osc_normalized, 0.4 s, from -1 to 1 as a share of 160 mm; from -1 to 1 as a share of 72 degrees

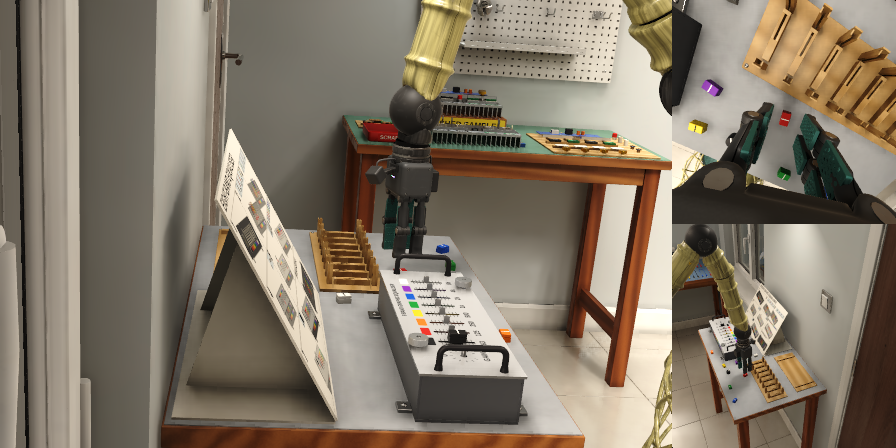R 379 -613 56, 1 0 -100, -66 -75 -1, 38. Camera 1751 52 517, -83 -48 -28, -52 85 7

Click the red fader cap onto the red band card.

[-0.011, -0.011, -0.155, 0.000, 0.000, 0.013, 0.60]
